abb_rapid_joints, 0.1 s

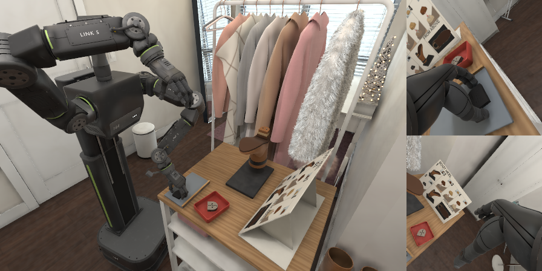R joints 155 34 -122 98 112 -72 55, 492 -134 526, 0 0 -100, 100 0 0, 81, tips 13 -10 103, 18 89 104, 3 90 105, -11 90 102, -24 88 86. L joints 83 2 -126 105 34 -73 121, 408 -60 21, 0 1 -100, -99 11 0, 52, tips 12 -7 104, 20 -72 105, 5 -71 105, -8 -34 56, -18 -33 50. Torso joints 738. Base. Camera 812 -615 761, -37 76 -53, 90 43 -1
T_ROB_R: MoveAbsJ [155.1,33.5,-122.2,98.3,111.7,-72.3,54.7], vmax, fine, tool0;
T_ROB_R: g_MoveTo 80.6;
T_ROB_R: Set_thumb [12.5,-10.4,103.3];
T_ROB_R: Set_index [17.8,89.0,104.3];
T_ROB_R: Set_middle [3.3,89.6,105.3];
T_ROB_R: Set_ring [-10.5,89.9,102.2];
T_ROB_R: Set_little [-23.7,87.8,85.8];
T_ROB_L: MoveAbsJ [82.8,2.0,-126.2,105.3,33.6,-73.0,121.2], vmax, fine, tool0;
T_ROB_L: g_MoveTo 51.8;
T_ROB_L: Set_thumb [12.4,-7.2,104.4];
T_ROB_L: Set_index [20.1,-71.9,105.1];
T_ROB_L: Set_middle [5.2,-71.4,105.3];
T_ROB_L: Set_ring [-8.2,-34.0,55.6];
T_ROB_L: Set_little [-17.7,-32.5,50.3];
Set_torso [737.9];
Set_base [0.0,0.0,0.0];

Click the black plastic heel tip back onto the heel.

T_ROB_L: MoveAbsJ [82.7,1.9,-126.3,105.2,33.4,-72.9,121.2], vmax, fine, tool0;
T_ROB_L: g_MoveTo 48.0;
T_ROB_L: Set_thumb [12.4,-10.2,104.4];
T_ROB_L: Set_index [20.1,-68.9,105.1];
T_ROB_L: Set_middle [5.2,-68.3,105.2];
T_ROB_L: Set_little [-17.5,-32.5,50.4];
Set_base [-0.1,0.1,0.0];
